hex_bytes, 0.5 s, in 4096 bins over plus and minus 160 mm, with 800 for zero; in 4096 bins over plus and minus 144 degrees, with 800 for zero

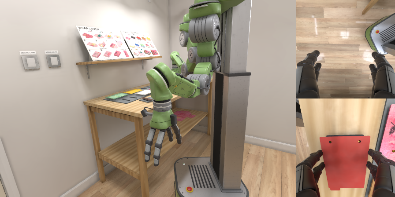R 241 269 1488, 0 100 0, -81 0 58, 110, tips 18 -64 147, 18 62 147, -18 62 147, -18 -64 147. L 34 318 500, 0 100 0, 63 0 78, 126, tips 18 74 147, 18 -74 147, -18 -74 147, -18 74 147. Base. Camera 324, -2 25 97, 100 7 0

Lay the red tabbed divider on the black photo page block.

80480687B8008008003DB800800800800800800800800800800800800800800800800800800000800800800800800800800800800800800800800800800
